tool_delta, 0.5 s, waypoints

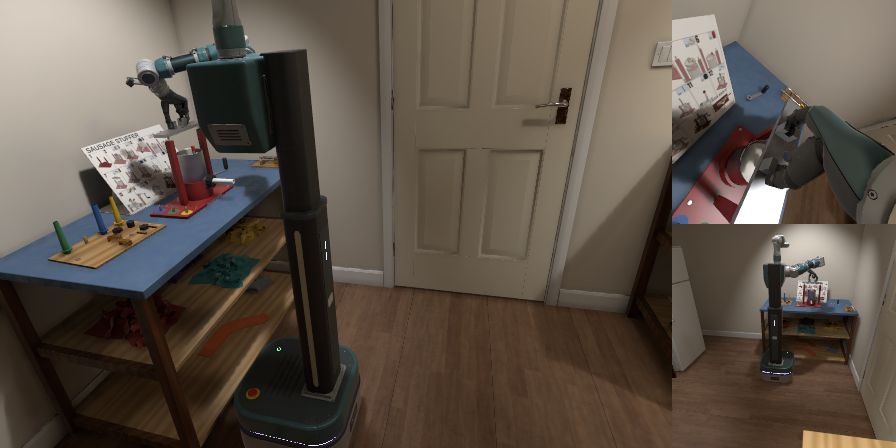R -641 274 1586, 4 100 -2, 28 1 96, 73, tips 14 3 125, 23 91 125, 6 91 125, -10 42 56, -22 42 51. Base. Camera 1349, -3 43 90, 100 7 0

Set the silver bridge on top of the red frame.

R501500510500500500485t504545493i499474498m500478496r500500500l500500500 B500500500
